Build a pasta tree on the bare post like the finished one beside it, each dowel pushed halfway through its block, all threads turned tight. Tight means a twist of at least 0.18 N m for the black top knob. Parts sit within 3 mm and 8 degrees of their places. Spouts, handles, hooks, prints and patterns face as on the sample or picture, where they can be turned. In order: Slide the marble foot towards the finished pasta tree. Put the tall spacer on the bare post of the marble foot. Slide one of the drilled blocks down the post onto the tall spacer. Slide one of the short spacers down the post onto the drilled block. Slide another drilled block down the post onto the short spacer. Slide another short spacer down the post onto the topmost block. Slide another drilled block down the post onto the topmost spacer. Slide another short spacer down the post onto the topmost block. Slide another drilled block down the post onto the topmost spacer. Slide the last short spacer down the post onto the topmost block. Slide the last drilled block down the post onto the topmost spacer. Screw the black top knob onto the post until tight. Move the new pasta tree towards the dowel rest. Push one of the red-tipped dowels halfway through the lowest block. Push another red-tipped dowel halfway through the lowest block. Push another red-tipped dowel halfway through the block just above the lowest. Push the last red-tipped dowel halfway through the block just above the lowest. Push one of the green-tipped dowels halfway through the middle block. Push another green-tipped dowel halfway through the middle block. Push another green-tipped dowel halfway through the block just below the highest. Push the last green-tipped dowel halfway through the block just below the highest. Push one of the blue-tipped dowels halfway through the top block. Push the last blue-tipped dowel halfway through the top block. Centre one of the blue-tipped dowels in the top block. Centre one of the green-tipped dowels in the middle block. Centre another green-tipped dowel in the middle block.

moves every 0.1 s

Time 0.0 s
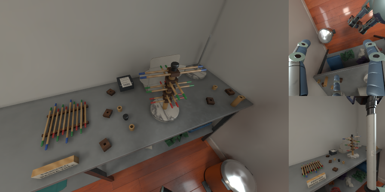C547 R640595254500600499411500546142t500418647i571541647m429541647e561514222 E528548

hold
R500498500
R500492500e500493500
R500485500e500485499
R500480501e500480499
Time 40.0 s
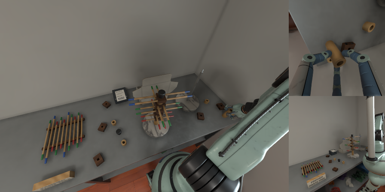C550 R659677356511589544521454586032t500477647i521512648m478513647e607550304 E478550

Rt500506497i491495495m508495496
Rt500510495i486492492m513492493
Rt500509496i489493495m512494495
Rt500507498i492495497m509496497
hold
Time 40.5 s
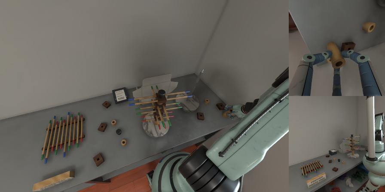C550 R659677356511589544521454586029t500478646i519511646m479512646e607550304 E478550

hold
R500491500t500506497
R499481501500499500500
R494471503499498500500
R489464505499497500500
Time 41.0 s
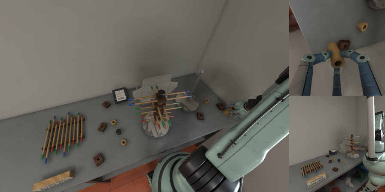C550 R657667357510589544520455587029t500478646i519510646m480512646e604545303 E478550

R483457508499495500500
R479455510498495500500
R475455513498495500500t500507498i490495496m509494496
R473456515498494501500t500508497i489494495m511493495
R472458515498494501500t500509496i488494494m512493494
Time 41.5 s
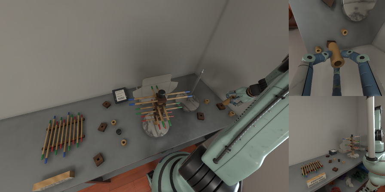C550 R645643363506591542511458590028t500478646i518510646m479511646e589531298 E478550

R471458515498494500500
R471458516499494500500
R471459517499494501500
R470459517499494501500
R471460518498494500500
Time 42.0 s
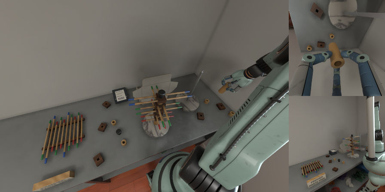C550 R628621372502592540501460592028t500478646i518510646m480511646e574522294 E478550

R471460518498494500500
R470459518499493501500
R469459517499492501500
R469460517499492501500
R468462517498492501500
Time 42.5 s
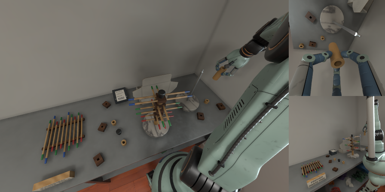C550 R612599381497593536489463592028t500478646i518510646m480511646e564518291 E478550

R467464518498491501500
R464468518499491501500
R463473518499491501500
R469482514499492501500
R479491510500495501500
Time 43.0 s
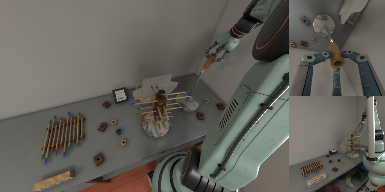C550 R594585389491594533475466591028t500478646i518510646m480511646e559517292 E478550

R489496506500497501500
R495498502
hold
hold
hold
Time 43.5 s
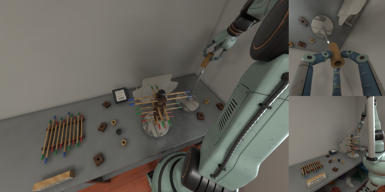C550 R591584390490594533474466590028t500478646i518510646m480511646e559518293 E478550

hold
hold
R501503501498500499500
R502509502494500498500
R502514503492500498500
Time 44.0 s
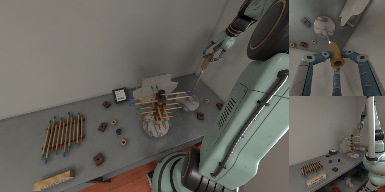C550 R592586391491596527473471592028t500478646i518510646m480511646e559519295 E478550

R501516502493500498500
R501516500
R500515499
R500516500
R500519500501500500500
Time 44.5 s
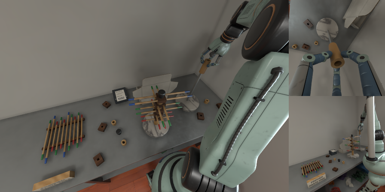C550 R592595391493597523473476593028t500478646i518510646m480511646e560521299 E478550

R501522500504500501500
R501526499507500502500
R501528498508500502500
R501529499509501502500
R501529500509501502500
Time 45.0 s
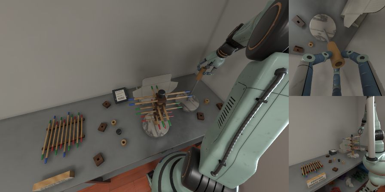C550 R592610391489593535475463589028t500479645i518510646m479512646e561520297 E478550

R501530499508500502500
R501530499509500502500
R501530500509500502500
R501533500507500502500
R502537501504500501500
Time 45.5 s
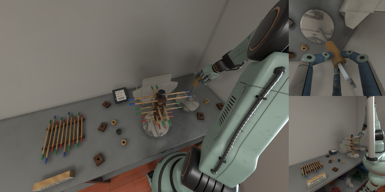C550 R593627391485587547476450584027t500481644i518510646m478513646e564522300 E478550

R502541501
R501543501
R501546501
R501546501
R500546500
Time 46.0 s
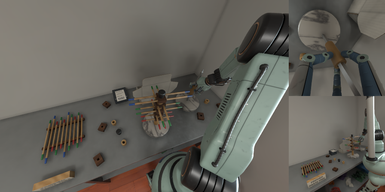C550 R593651390485587548476450583027t500481644i518510646m478514647e570530310 E478550

R499546500500500500500
R499541500
R499534500
R499524500500500500500
R499516500
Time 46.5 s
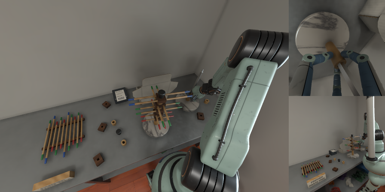C550 R592669390485587547476451584027t500481644i518510646m478513646e575541321 E478550

R500509500
hold
hold
Rt500504499i491495496m511493496
Rt500501500i497498499m504498499
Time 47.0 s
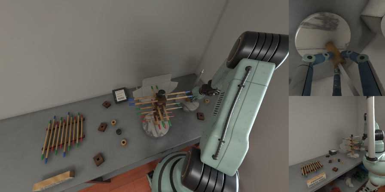C550 R592671390485587547476451584028t500481644i518510646m478514647e576542322 E478550

Rt500499500i501501500m499500500
Rt500497500i502501500m498501500
hold
hold
hold
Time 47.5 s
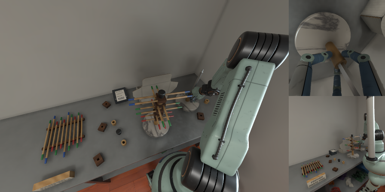C550 R592671390485587547476450584033t500478644i520511646m475515647e576542322 E478550

hold
R500491498t500494501i506504500m496502499
R501481494t500493502i507504501
R504476485t500493502m497501500
R506474476t500492501i507504500m495502500
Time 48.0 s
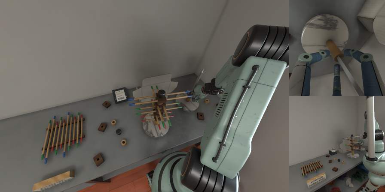C550 R593663385485587547476450583045t500471646i526515647m472517646e575537317 E478550

R504468472499499499500t500490501i508505500m494503500
R500461472498498498500
R494455475496497498500t500495500
R487452478495495497500
R481452483495494497500t500499500
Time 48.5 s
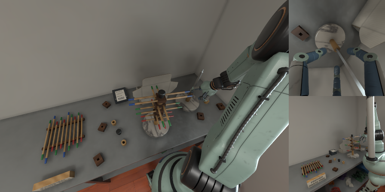C550 R590640372487590542469456584061t500461646i533519647m466520646e566522298 E478550

R476453488494494497500
R471454492494494496500
R466456496494494496500
R461460499493494497500
R457464501493494498500
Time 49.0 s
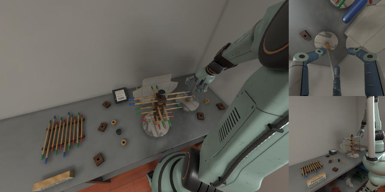C550 R573617368489595530458468585062t500461647i533519647m466520646e551513281 E478550

R455467502494494498500
R453470502495494498500
R451473501495494498500
R450475499495494498500
R450477497496495499500
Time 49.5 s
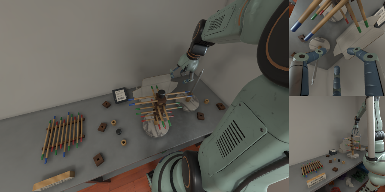C550 R547601368492598520448479582062t500461647i533519647m466520646e545511273 E478550

R450479495496496500500
R449481491496497500500
R449484487497497500500
R448486484498497500500
R449488481498498500500
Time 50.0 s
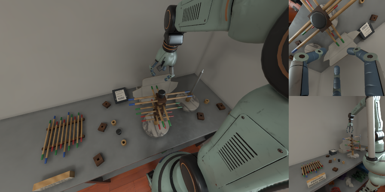C550 R519592361493599515443484580062t500461647i533519647m466520646e542510269 E478550

R450492478498498500500
R450496476
R452500473498499501500
R453503471
R455508470499499501500
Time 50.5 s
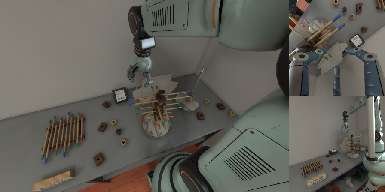C550 R493591347494599513441486580062t500461647i533519647m466520646e542510266 E478550

R456512468
R458516467
R460520467
R463525466
R465528466499499501500
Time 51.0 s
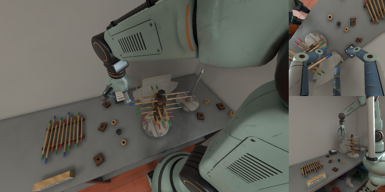C550 R472601329494599513441486579062t500461647i533519647m466520646e539510267 E478550

R467530467
R469533467
R472535468498500501500
R473537468
R475539469
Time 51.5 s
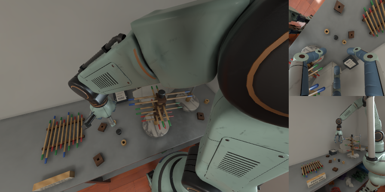C550 R456619311494599512441486579062t500461647i533519647m466520646e529512271 E478550

R476540469
R477542469499499500500
R479542470
R480543472499499500500
R481544472
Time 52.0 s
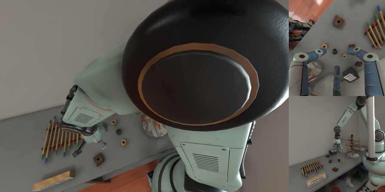C550 R444642294494599512439487579062t500461647i534519647m466520646e510518273 E478550

R483545473498499501500
R484546474
R485546475498499500500
R486546476498498500500
R487547477
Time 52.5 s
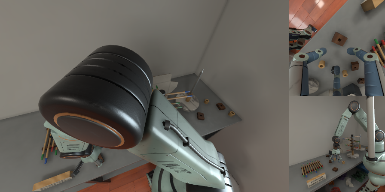C550 R436668280495599509438490578062t500461647i534519647m466520646e489531272 E478550

R489546478499498500500
R492536483
R495524489498499500500
R498512495
R500505498
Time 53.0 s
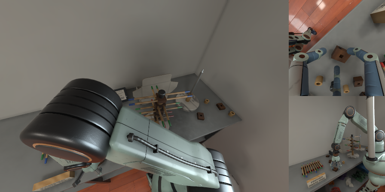C550 R433682274495600507436492577062t500461647i534519647m466520646e476542269 E478550

R500502499
hold
hold
hold
hold
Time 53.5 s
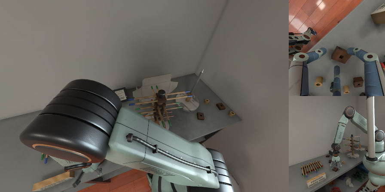C550 R432682273495600506436492577062t500461647i534519647m466520646e476543269 E478550

R503504500500499500500
R506509500
R507513500501499500500
R505515500
R502514500
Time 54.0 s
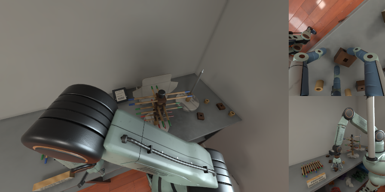C550 R435688274495600507435491576062t500461647i534519647m466520646e473545270 E478550

R500512500
R500507500
R500502500
hold
Rt500505500i496498500m504498500
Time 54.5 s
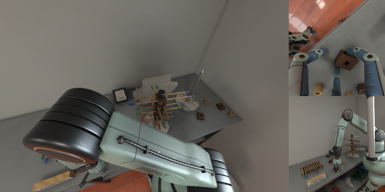C550 R435691273494600507435491576062t500461647i533519647m466520646e472548270 E478550

hold
Rt500505500i496498500m504498500
Rt500505500i496498500m504498500
Rt500505500i496498500m504498500
Rt500505500i496497500m504498500
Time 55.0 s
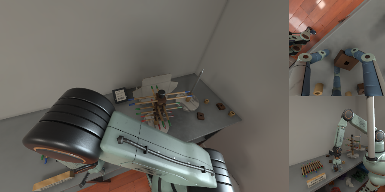C550 R435691273494600507435491576048t500470647i528516647m471517647e472548270 E478550

Rt500505500i500500499m499500500
Rt500505500i500501500
Rt500505500
Rt500505500
Rt500505500
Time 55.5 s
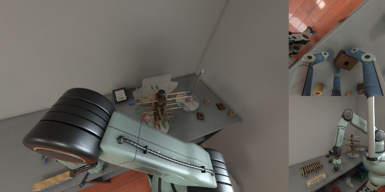C550 R435691273494600507435491576044t500478647i529517647m470517647e472548270 E478550

Rt500505500
Rt500505500
Rt500505500
Rt500505500
Rt500505500
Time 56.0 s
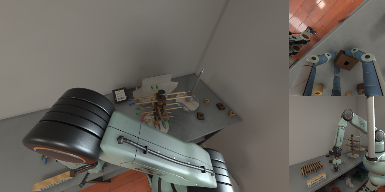C550 R435691273494600507435491576039t500486647i529517647m470517647e472548270 E478550

Rt500505500
Rt500505500
Rt500505500
Rt500505500
Ri499499500
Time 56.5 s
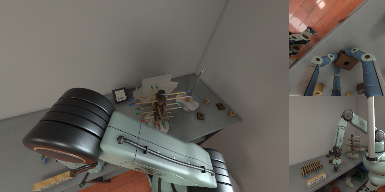C550 R435691273494600507435491576033t500493647i529517647m470517647e472548270 E478550

Rt500504497i492495497m508496498
Rt500510493i483490493m517490494
Rt500516488i475486487m526486488
Rt500515490i476487488m524487488
hold
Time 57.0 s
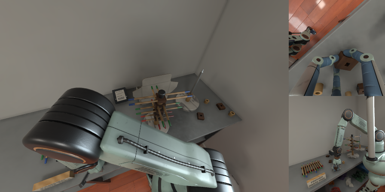C550 R435691274494600507435491576024t500498643i525513645m474514646e472548270 E478550

Rt500513492i475487488m525487488
hold
Rt500514491i476487488m524487488
hold
hold
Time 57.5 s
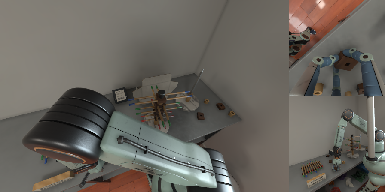C550 R435691273494600507435491576023t500498643i525512645m474513646e472548270 E478550

R500491501
R501480503
R504468508
R507460514500501501500
R509454520501502501500
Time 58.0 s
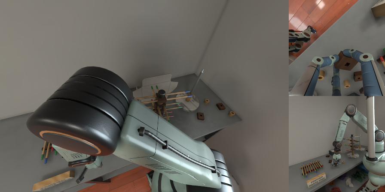C550 R437675278493599508436490576023t500498643i525512645m474513646e480538271 E478550

R511452523501502500500
R512452525501502500500
R513452525
R514453526501502499500
R515455527501502499500t500513491i475489487
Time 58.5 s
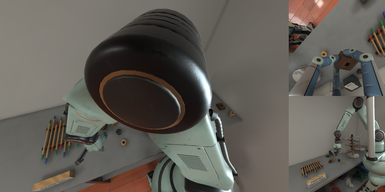C550 R444649292493599509439489578023t500498643i525512645m474513646e502522274 E478550

R516455528501502500500
R517456528501502500500
R519456528501502500500
R520457529
R522458530501502500500m525489487
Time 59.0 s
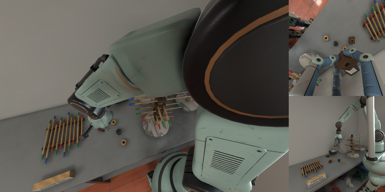C550 R454625307493599510441487580023t500498643i524513645m474513646e523514273 E478550

R523460531
R525462531501502500500
R527464531
R530465531501502499500
R533468531502502499500
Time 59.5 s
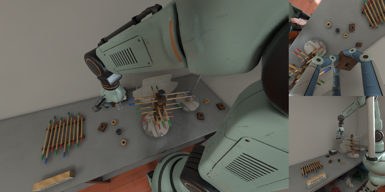C550 R469605324492599511444486582023t500498643i525513645m474513646e537511268 E478550

R536471531502502500500
R539475531
R541479530501501500500
R543483529501502500500
R546488528501502499500
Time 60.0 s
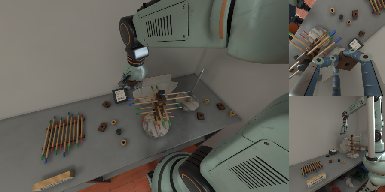C550 R491593340491599513447485583023t500498643i525513645m474513646e544510263 E478550

R548491528502502499500
R550495527
R551498525501502499500
R551501524501502499500m526490488
R551503523
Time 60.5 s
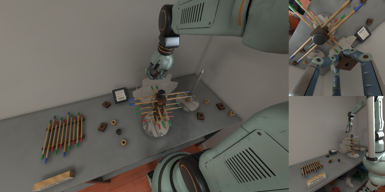C550 R518591354491599514449483584023t500499643i525512645m474514646e544510262 E478550

R551505523501502500500
R551506522502502500500
R552506522502502499500
R552507521501502499500
R552508522501503499500
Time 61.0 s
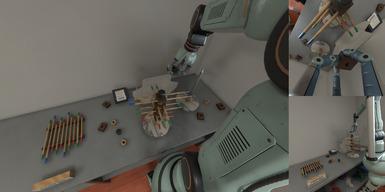C550 R546594365491598516452482586023t500499643i525512645m474514646e544511270 E478550

R552508522501503499500
R553508522501503500500
R553508521502503500500
R553508521502503500500
R552508520502504500500t500512492i474490487m525488487
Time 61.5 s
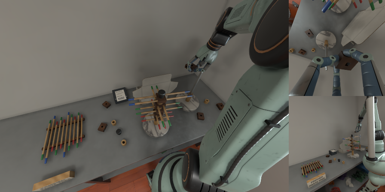C550 R574597377490598519457479588023t500499643i525512645m474514646e550514284 E478550

R552508520502504500500
R550508519502504500500
R539507514502504500500
R526505509501503500500
R513502505
